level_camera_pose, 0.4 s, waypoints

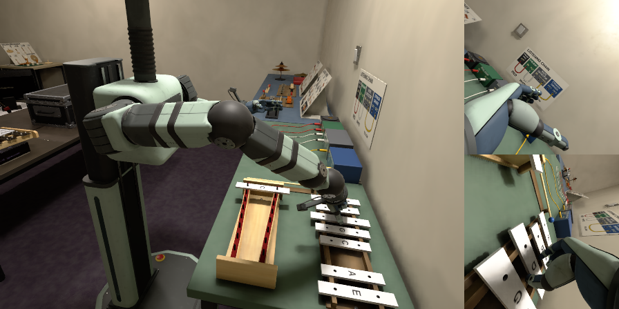R 322 492 638, 43 90 -8, 23 -2 97, 20, tips 12 16 105, 13 62 105, 5 36 62, -9 34 55. L 160 280 1061, 52 -15 -84, -84 4 -54, 81, tips 13 10 103, 18 -89 104, 3 -89 105, -11 -90 102. Base. Camera 528, 1 43 91, 100 -2 0
R581623410543590492523498597020t500500500i500500500m500500500r500500500 L540570515552485416416504446081t500500500i500500500m500500500r500500500 B500500500

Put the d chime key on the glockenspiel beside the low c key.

R581625410543590492523498597021i500499500
